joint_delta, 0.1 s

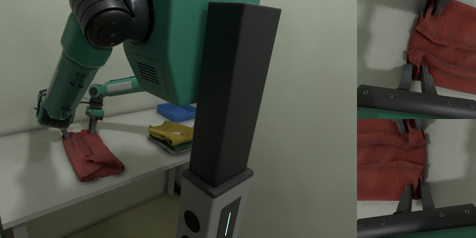R joints 50 -4 -63 37 59 -69 -55, 651 50 16, -8 25 -97, 100 -2 -9, 18. L joints 37 8 -24 50 35 -86 -82, 664 170 17, -10 -23 -97, -99 8 8, 18. Torso joints 810. Base. Camera -475 513 603, 67 -63 -38, -66 -75 9

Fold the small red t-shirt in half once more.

R496503500505499501502495 L496501500503500501500495 B500500500
